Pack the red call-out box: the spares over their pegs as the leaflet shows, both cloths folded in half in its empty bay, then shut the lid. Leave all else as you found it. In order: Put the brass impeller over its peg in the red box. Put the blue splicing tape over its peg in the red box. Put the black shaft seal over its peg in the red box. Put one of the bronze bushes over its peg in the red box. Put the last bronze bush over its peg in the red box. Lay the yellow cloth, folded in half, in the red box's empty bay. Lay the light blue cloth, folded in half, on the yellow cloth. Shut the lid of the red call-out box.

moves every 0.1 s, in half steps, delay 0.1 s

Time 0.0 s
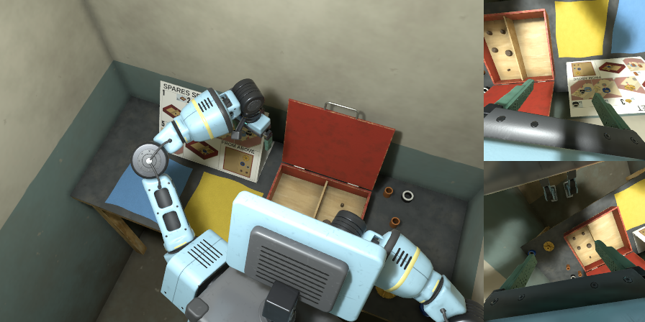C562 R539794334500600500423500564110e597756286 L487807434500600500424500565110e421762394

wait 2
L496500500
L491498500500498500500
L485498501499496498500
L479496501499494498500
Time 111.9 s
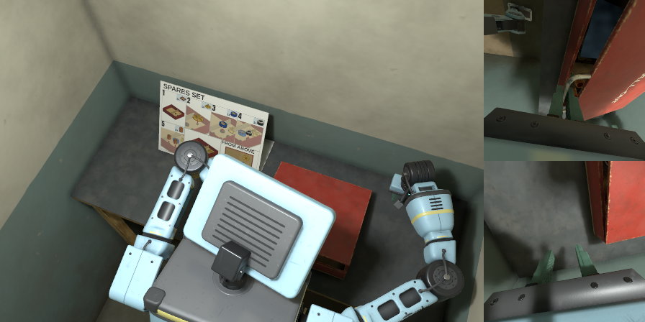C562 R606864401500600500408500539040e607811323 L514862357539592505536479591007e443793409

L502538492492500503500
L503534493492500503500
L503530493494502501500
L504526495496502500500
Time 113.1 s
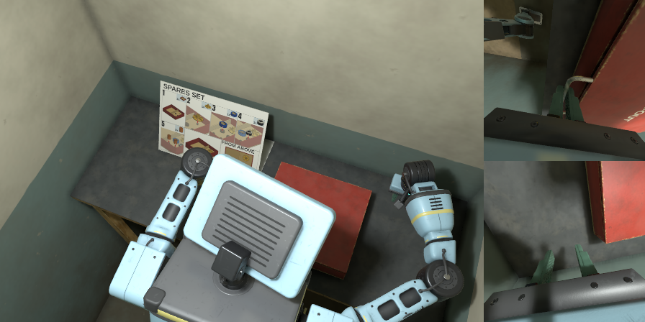C562 R606864401500600500408500539040e607811323 L514878354535594498537489592007e444806410

L504508500
hold
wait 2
L500498500500500500500
hold
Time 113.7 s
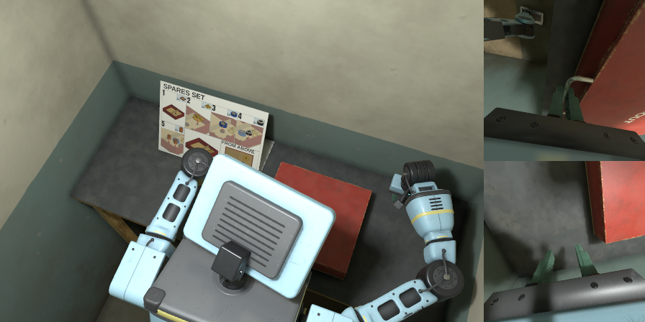C562 R606864401500600500408500539040e607811323 L514879354535594497537489592007e444807410

hold
hold
L500500500500500500512
hold
hold
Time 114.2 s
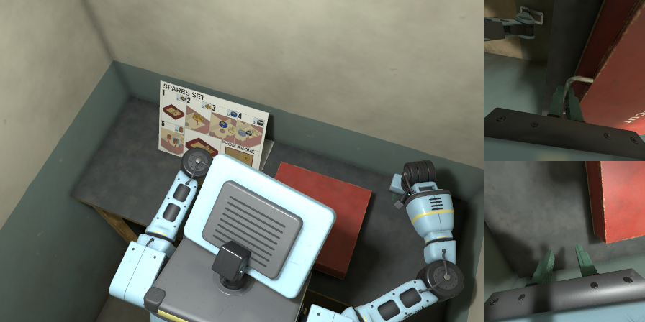C562 R606864401500600500408500539040e607811323 L514879354535594497537489592007e444807410

hold
L500496500
L496482500
L488462503
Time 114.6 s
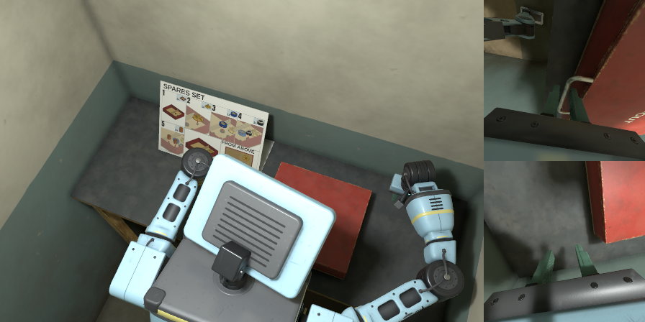C562 R606864401500600500408500539040e607811323 L514879354535594497537490592019e444807410

L477442505
L472428508
L470418516
L469416526e440440506
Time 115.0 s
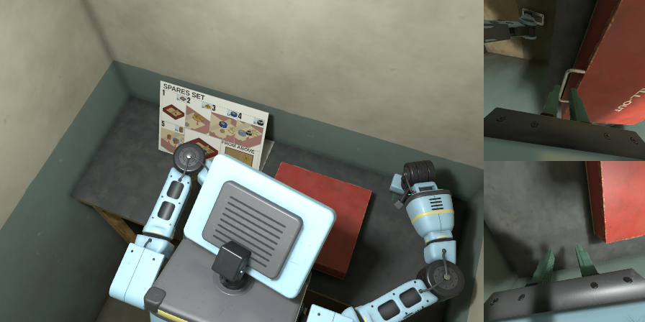C562 R606864401500600500408500539040e607811323 L509867355535594497537489592019e438799412

L471418532e435446505
L474428530498502501531e440458502
L480448522
L488466515500500500500
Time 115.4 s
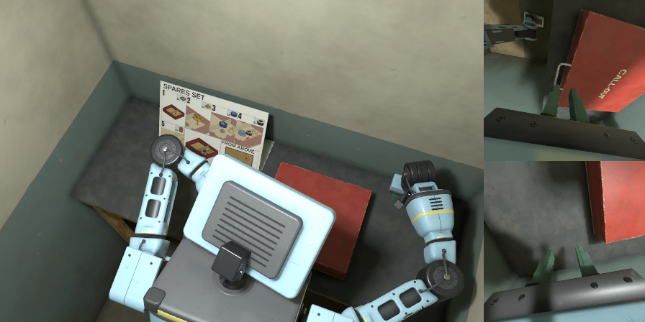C562 R606864401500600500408500539040e607811323 L503850361535594496537490592023e425788413

L495486508
hold
hold
hold
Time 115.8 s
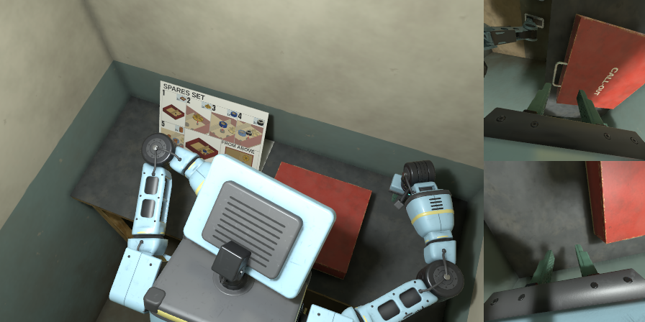C562 R606864401500600500408500539040e607811323 L501846363535594496537490592050e422786413

hold
hold
hold
hold
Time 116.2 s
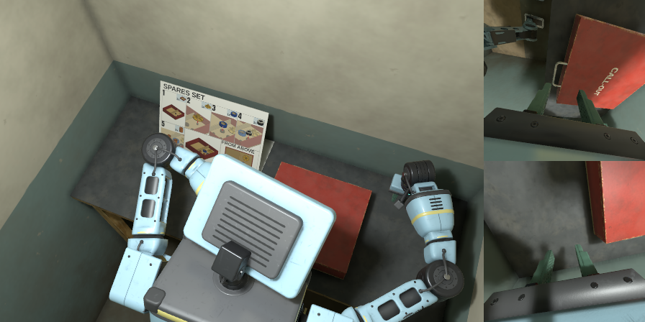C562 R606864401500600500408500539040e607811323 L501846363535594496537490592050e422786413

hold
hold
hold
hold
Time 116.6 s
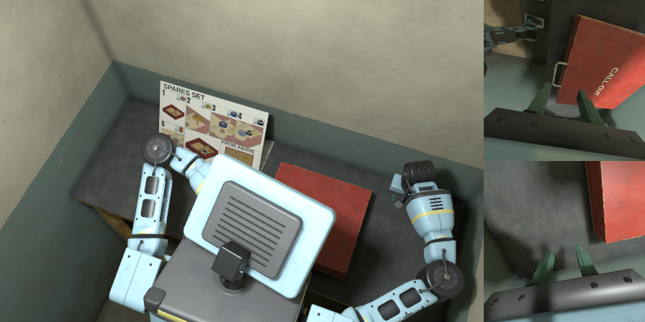C562 R606864401500600500408500539040e607811323 L501846363535594496537490592050e422786413

done
